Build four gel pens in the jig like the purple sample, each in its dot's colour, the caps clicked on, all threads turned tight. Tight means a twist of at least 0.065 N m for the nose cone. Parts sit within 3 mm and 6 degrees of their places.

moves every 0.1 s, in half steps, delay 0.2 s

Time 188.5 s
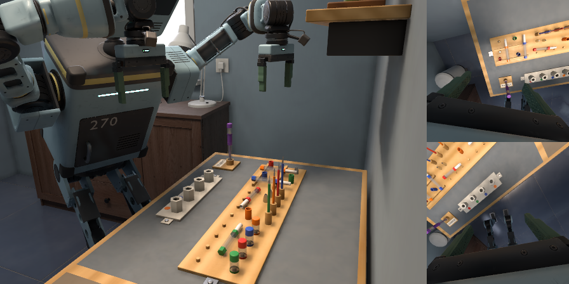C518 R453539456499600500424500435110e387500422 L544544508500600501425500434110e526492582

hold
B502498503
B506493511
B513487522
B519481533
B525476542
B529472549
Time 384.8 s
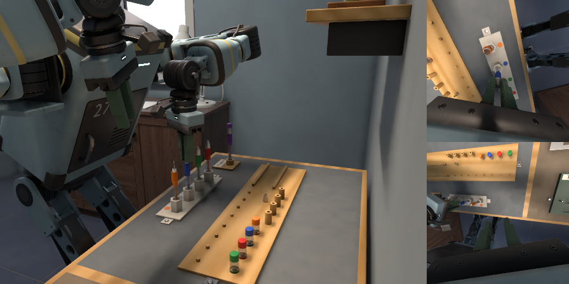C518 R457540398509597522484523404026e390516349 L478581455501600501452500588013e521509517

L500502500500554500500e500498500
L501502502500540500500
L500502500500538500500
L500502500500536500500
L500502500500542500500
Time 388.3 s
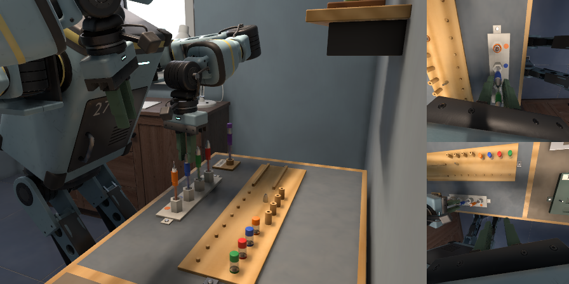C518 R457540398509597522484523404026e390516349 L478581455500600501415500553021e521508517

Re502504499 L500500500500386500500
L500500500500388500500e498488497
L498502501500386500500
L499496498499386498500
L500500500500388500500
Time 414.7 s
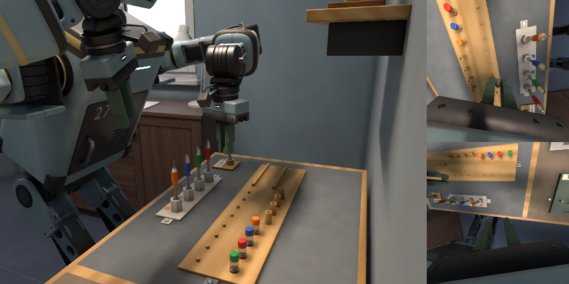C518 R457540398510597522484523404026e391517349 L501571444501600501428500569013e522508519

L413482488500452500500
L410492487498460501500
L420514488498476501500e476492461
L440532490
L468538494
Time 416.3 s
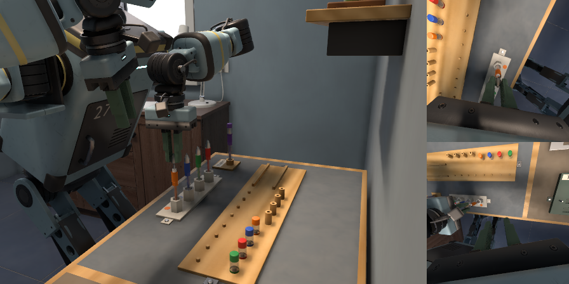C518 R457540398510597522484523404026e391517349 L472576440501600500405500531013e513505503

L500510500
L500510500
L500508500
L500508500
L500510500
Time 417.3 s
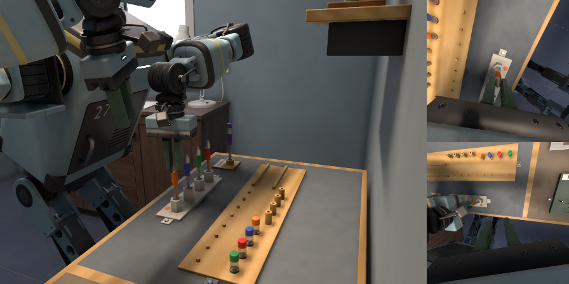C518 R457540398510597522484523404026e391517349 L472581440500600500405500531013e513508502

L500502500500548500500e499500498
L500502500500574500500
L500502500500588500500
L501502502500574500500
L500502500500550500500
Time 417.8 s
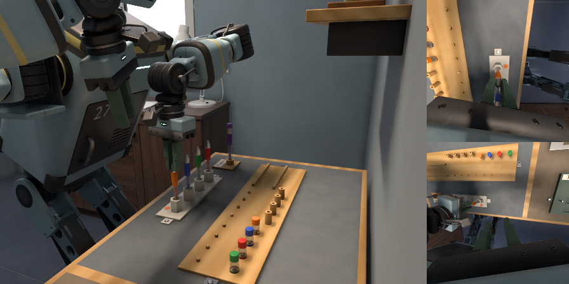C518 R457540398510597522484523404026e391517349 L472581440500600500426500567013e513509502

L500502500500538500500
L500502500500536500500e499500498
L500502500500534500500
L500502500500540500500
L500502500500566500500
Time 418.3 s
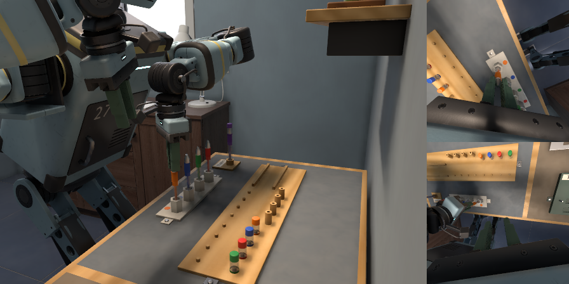C518 R457540398509597522484523404026e391517349 L472581440500600500462500593013e514510503

L501502502500586500500e499502498
L500502500500572500500
L500502500500548500500
L500502500500538500500
L500502500500536500500
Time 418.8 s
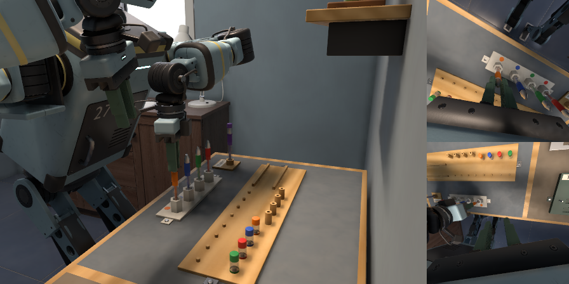C518 R457540398510597522484523404026e391517349 L472581440500600501520499598013e514511503

L500502500500534500500
L500502500500538500500
L500502500500564500500
L500502500500590500500e499502498
L500502500500602500500
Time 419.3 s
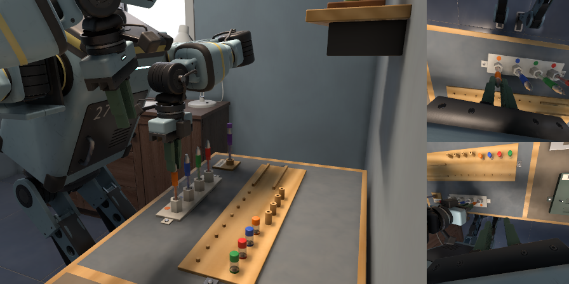C518 R457540398510597522484523404026e391517349 L472581440500600501555499583013e514513503

L500502500500604500500
L500502500500604500500e500506500
L500502500500600500500
L500502500500582500500
L502502499500558500510
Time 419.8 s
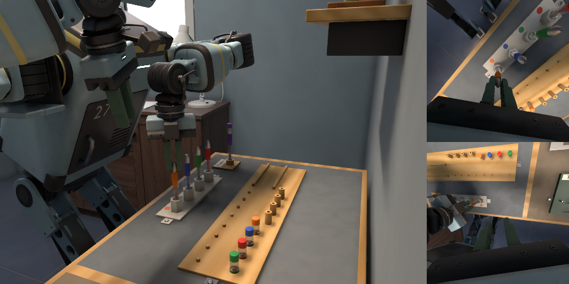C518 R457540398510597522484523404026e391517349 L472581440501600501600499502013e514514503

L502502499501524502508
L500502500500494500500
L500500500500482500500
L500498500500480500500
L500498500500480500500
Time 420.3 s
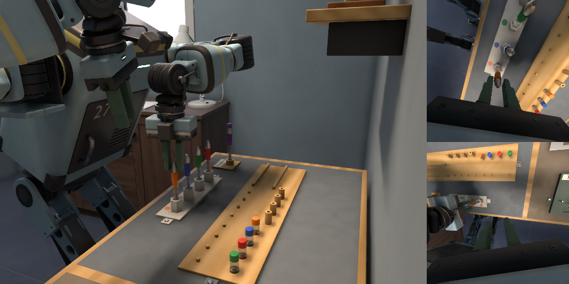C518 R457540398509597522484523404026e391516349 L472581440501600501596500473021e515515503

L500500500500474500500e500490500
L500500500500442500500
L500500500500408500500
L500498500500390500500e500494500
L500500500500386500500
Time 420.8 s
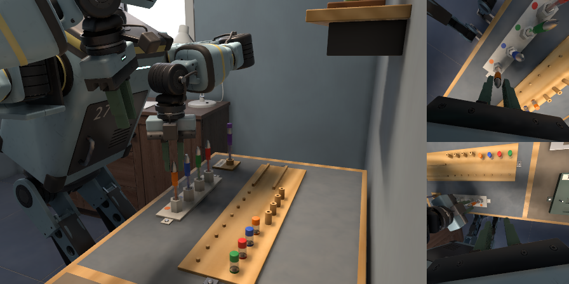C518 R457540398510597522484523404026e391517349 L472581440500600501599500512021e514514503

L500500500500386500500e496488498
L500500500500388500500
L500500500500388500500
L500502500500386500500e500496500
L500498500500388500500
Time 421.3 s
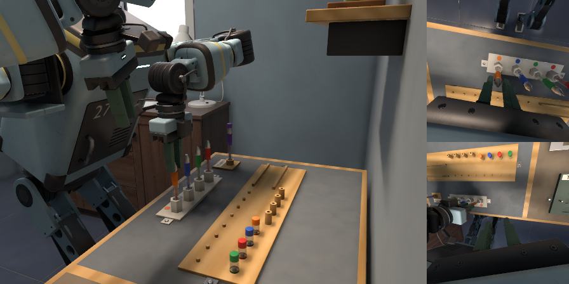C518 R457540398509597522484523404026e391516349 L472581440500600501537499593021e514512503

L500500500500388500500e496484498
L500500500502388499500
L500500500502386499500
L500498500500388500500e496488498
L500500500498386501500
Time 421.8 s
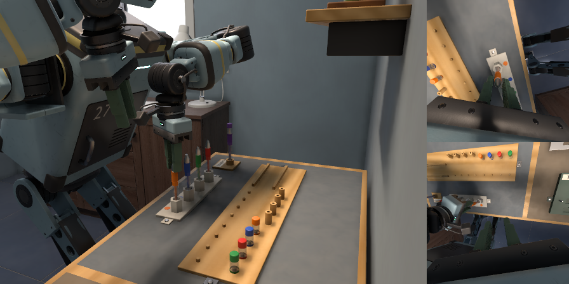C518 R457540398510597522484523404026e391517349 L472581440500600501436499577021e514510502

L500500500500388500500
L500500500500388500500e496486498
L500500500500388500500
L500500500500386500500e495482499
L500500500500386500500
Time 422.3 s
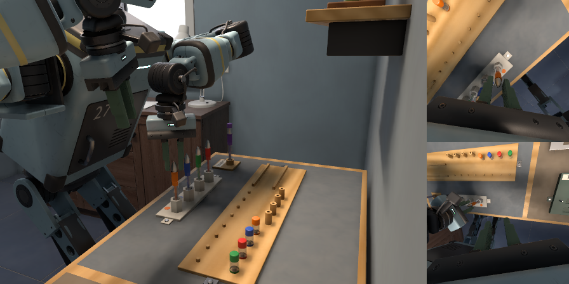C518 R457540398509597522484523404026e391517349 L472581440500600501400501490021e513507502

L499498498500388500500
L500500500500388500500e493484497
L500500500500388500500
L500500500500386500500e492478498
L500500500500390500500
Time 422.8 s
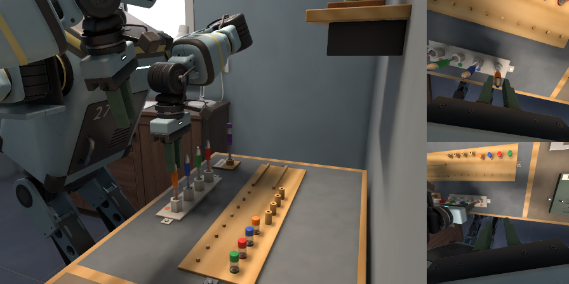C518 R457540398509597522484523404026e391517349 L472581440501600501472501404021e511502501

L500498500498412501500
L500500500498436501500e496486500
L500500500500466500500
hold
hold
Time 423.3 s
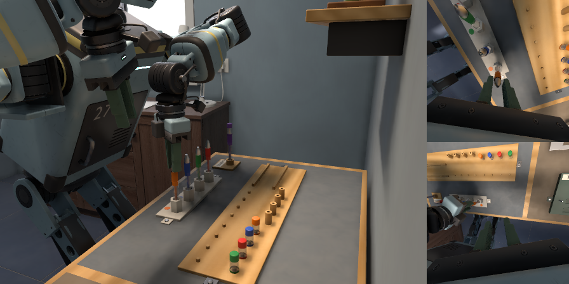C518 R457540398510597522484523404026e391517349 L472581440500600501551500414021e510498501

L500500500500500500500
hold
L500500500500504500479
L500500500500524500500
L500500500500548500500
L500500500500578500500
L500500500500602500500e505514501
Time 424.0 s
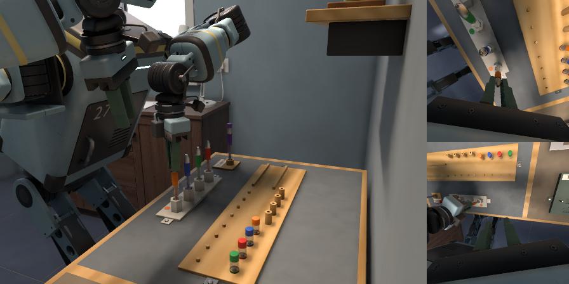C518 R457540398510597522484523404026e391517349 L472581440500600501545501411013e510498501

L500500500500610500500
L500500500500606500500
L500500500500580500500
L500500500500552500500e504506502
L500500500500540500500
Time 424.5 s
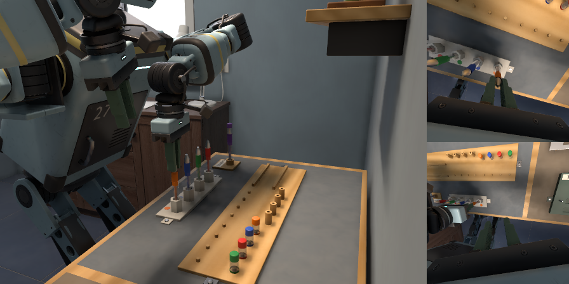C518 R457540398510597522484523404026e391517349 L472581440500600501458501409013e512503502

L500502500500538500500
L500502500500536500500
L500500500500542500500
L500500500500568500500e502506499
L500500500500596500500
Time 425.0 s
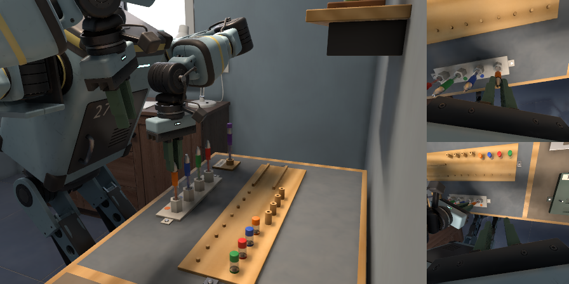C518 R457540398509597522484523404026e391516349 L472581440500600501424501435013e512505502

L500500500500610500500e503510501
L500500500500612500500
L500500500500612500500
L500500500500612500500e504512502
L500500500500612500500
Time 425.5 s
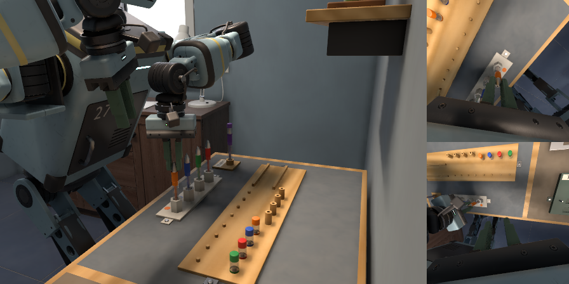C518 R457540398510597522484523404026e391517349 L472581440500600501401500517013e513508502

L500500500500608500500e500504500
L500500500500580500500
L500502500500552500500
L500502500500538500500
L500500500500536500500
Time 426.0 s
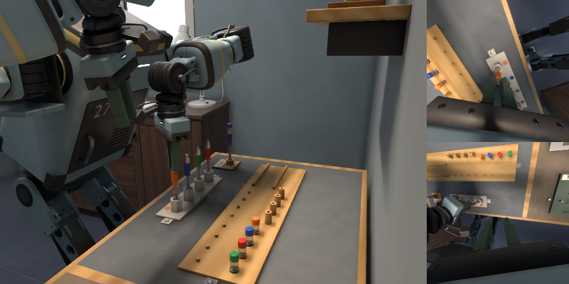C518 R457540398510597522484523404026e390516349 L472580440500600501458499591013e514510502

L500500500500538500500
L500500500500542500500
L500500500500568500500
L500500500500598500500e504506502
L500500500500610500500
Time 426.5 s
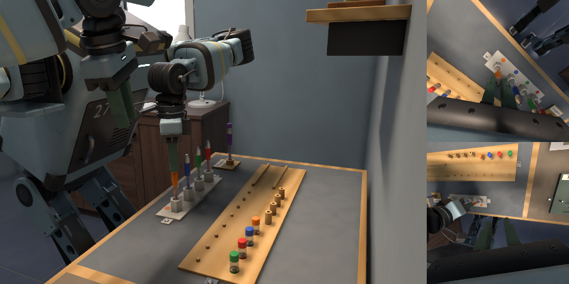C518 R457540398509597522484523404026e390516349 L472581440501600501494499600013e514512503

L500500500500612500500e499502498
L500500500500612500500
L500502500500612500500
L500502500500610500500e504510502
L500500500500608500500
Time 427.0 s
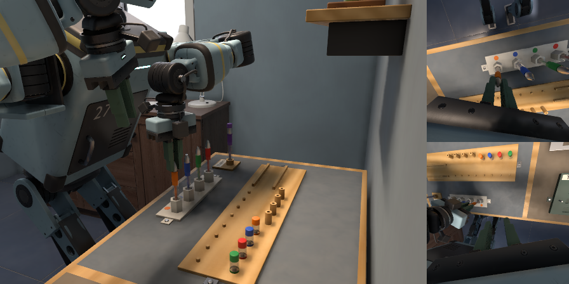C518 R457540398510597522484523404026e391517349 L472581440501600501582499558013e514513503

L500500500500588500500e500502500
L500500500500562500510
L500500500500526500508
L500500500500496500500
L500500500500484500500
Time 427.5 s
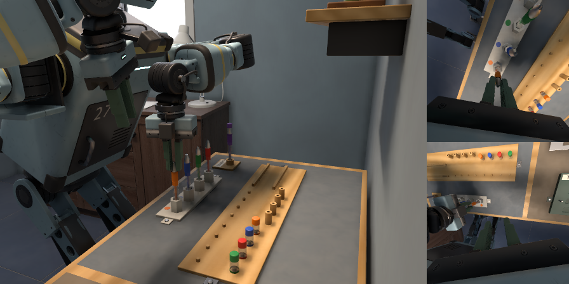C518 R457540398510597522484523404026e391517349 L472581440500600500597500475017e515515503

L500500500500480500500
L500500500500480500500
L500500500500474500500
L500500500500442500500e500496500
L500500500500406500500
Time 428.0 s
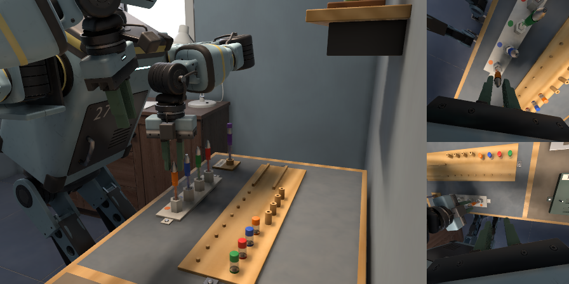C518 R457540398510597522484523404026e391517349 L472581440500600500599500486021e515515503

L500500500500390500500e497488499
L500500500500388500500
L500500500500388500500
L498502501501388502500e499494498
L500498500500386500500
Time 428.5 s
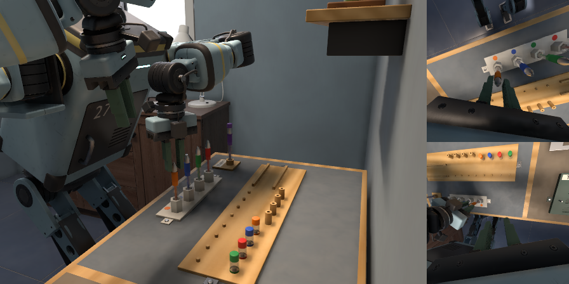C518 R457540398510597522484523404026e391516349 L472581440501600500577499564021e514513503

L500500500500386500500
L500498500500388500500e496486498
L500500500500386500500
L500500500500386500500
L500502500500386500500e496488498
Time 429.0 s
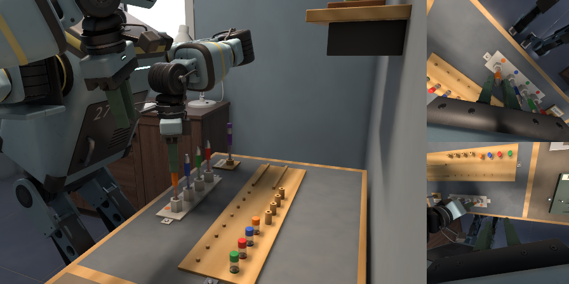C518 R457540398510597522484523404026e391517349 L472581440500600501480499598021e514511503

L500500500500388500500
L500500500500388500500
L500502500501386502500e496488498
L500500500500386500500
L500498500500388500500
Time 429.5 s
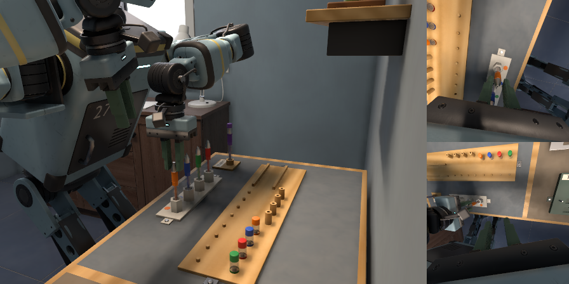C518 R457540398509597522484523404026e391517349 L472581440501600501404500529021e513509502

L500500500500388500500e497486499
L502500499500386500500
L500500500500386500500e495484499
L498500501500388500500
L500498500500388500500e492478498
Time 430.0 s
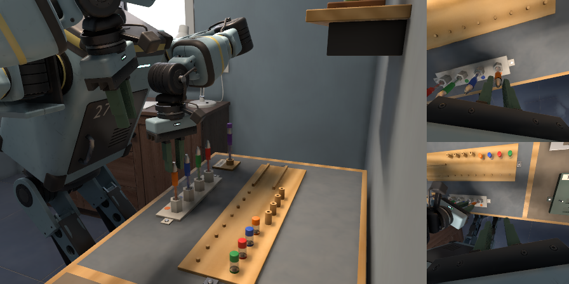C518 R457540398510597522484523404026e391516349 L472581440500600501429501429021e512505502

L500498500500386500500
L500500500500390500500
L500500500500412500500
L500500500500436500500e495486499
L500500500500466500500
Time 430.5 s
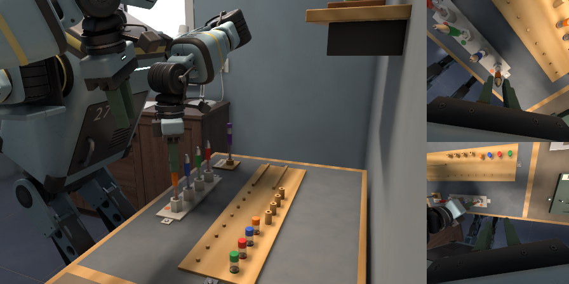C518 R457540398510597522484523404026e391517349 L472581440500600501528501404021e510500501

hold
hold
hold
L500500500500524500479
L500500500500552500500
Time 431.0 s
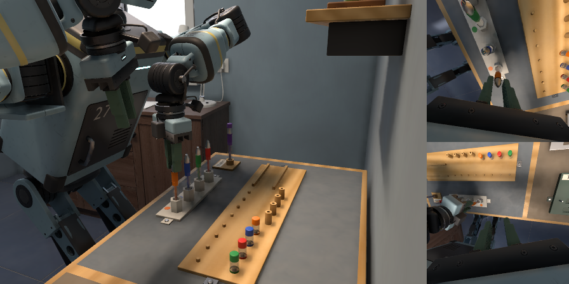C518 R457540398509597522484523404026e391517349 L472581440500600501555501417021e509498501

L500500500500580500500e507512503
L500500500498602501500
L500500500500610500500
L500500500500612500500e505516501
L499500498500612500500
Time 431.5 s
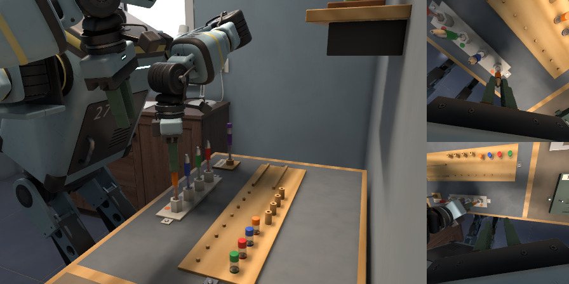C518 R457540398510597522484523404026e391517349 L472581440500600501501501400013e511501501

L500500500500606500500
L500500500500580500500e504510502
L500500500500554500500
L500500500500540500500
L500500500500538500500
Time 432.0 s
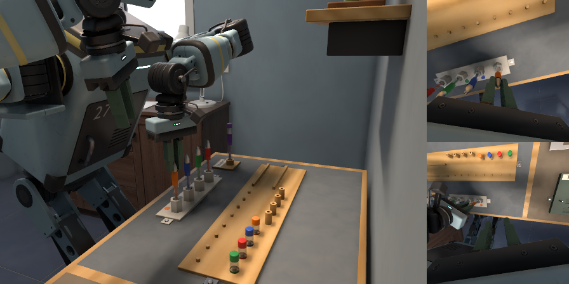C518 R457540398509597522484523404026e391517349 L472581440500600501418501443013e513505502

L500500500500538500500
L500500500500542500500
L500502500500568500500e499502498
L500502500500596500500
L500500500500610500500
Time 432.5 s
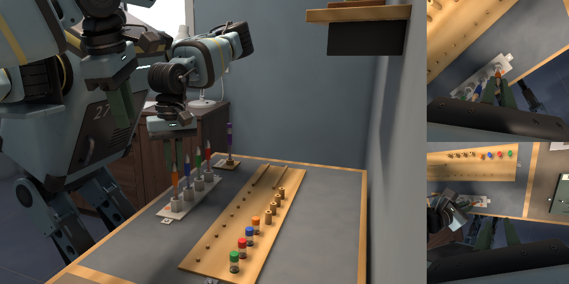C518 R457540398509597522484523404026e391517349 L472581440501600501402501479013e513507502

L500500500500614500500e502512499
L500500500500612500500
L500500500500606500500
L500500500500582500500e499504498
L500500500500554500500
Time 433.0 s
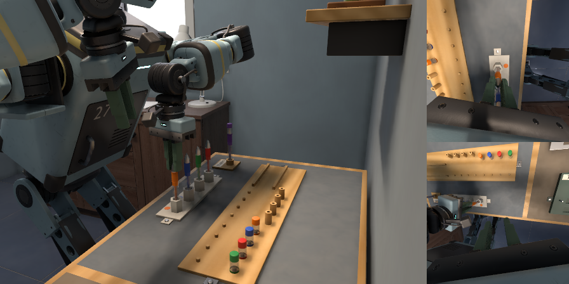C518 R457540398509597522484523404026e391517349 L472581440500600501429500571013e514510502

L500500500500540500500
L500500500500536500500
L500500500500536500500
L500500500500542500500
L500500500500570500500
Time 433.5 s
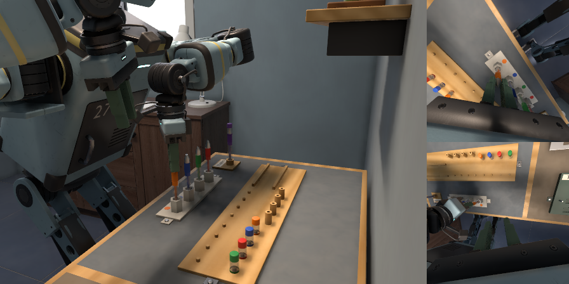C518 R457540398509597522484523404026e391516349 L472581440500600501478500597013e514511503

L500500500500598500500e499502498
L500500500500610500500
L500500500500612500500
L500500500500612500500
L500500500500612500500e499500498
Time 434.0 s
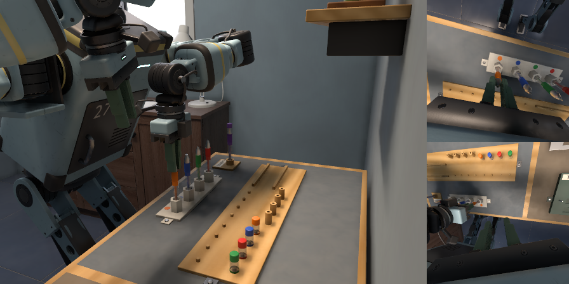C518 R457540398510597522484523404026e391516349 L472581440500600501550499587013e514513503

L500500500500614500500
L500500500500606500500
L500500500500572500500
L500500500500538500500
L500500500500522500500
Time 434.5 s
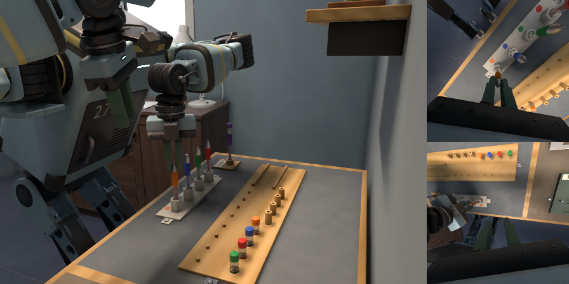C518 R457540398510597522484523404026e391516349 L472581440500600501600500500013e515515503

L500500500500518500500
L500500500500518500500
L500500500500514500510
L500500500500488500508e499492498
L500500500500454500500
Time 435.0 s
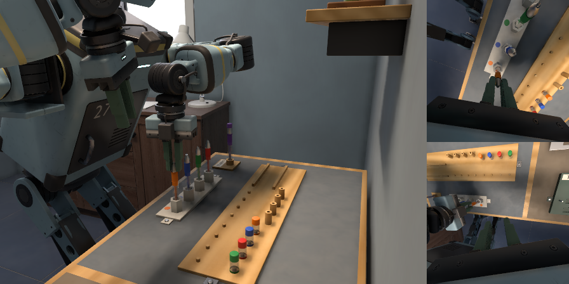C518 R457540398510597522484523404026e391516349 L472581440500600501597500474013e515516503

L500500500500422500500
L500500500500398500500e501496502
L500500500500388500500
L500500500500388500500e500492500
L500500500500388500500
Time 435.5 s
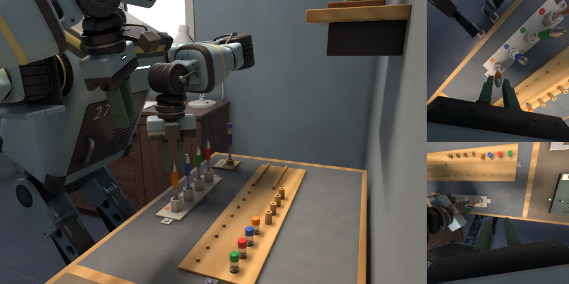C518 R457540398510597522484523404026e391517349 L472581440500600501597500526021e515515503

L500500500500386500500e497488499
L500498500500386500500
L500500500500386500500
L500502500500388500500e499496498
L500500500500388500500e495484496
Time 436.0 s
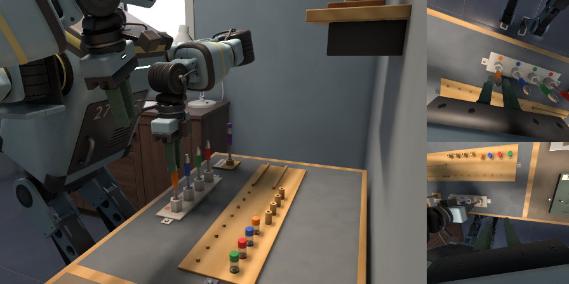C518 R457540398510597522484523404026e391517349 L472581440500600500523500597021e514512503

L500500500501388502500
L500500500500392500500
L500502500500418500500
L500498500500448500500e496488498
L500498500500460500500
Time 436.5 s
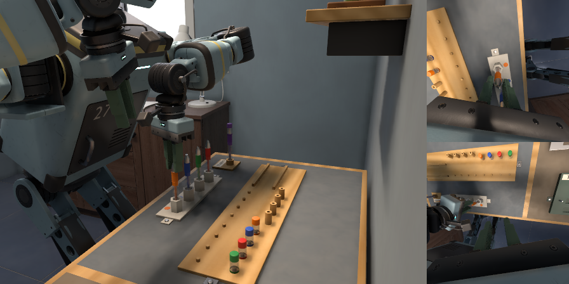C518 R457540398510597522484523404026e391517349 L472581440500600501426500568021e514510502

L500500500500462500500
L500502500501462502500
L500500500500458500500
L500500500500432500500
L500500500500404500500e496486498
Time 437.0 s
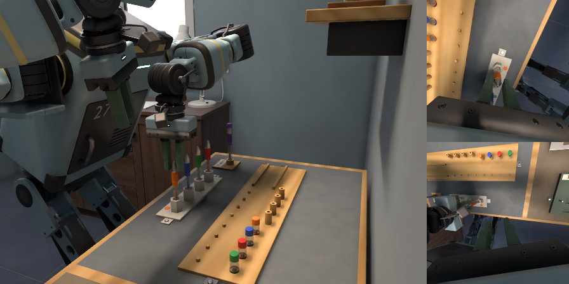C518 R457540398509597522484523404026e391517349 L472581440500600501405500531021e513509502

L500500500500390500500
L500500500500388500500e496486498
L500500500500388500500
L500500500500388500500e495482499
L500500500500388500500
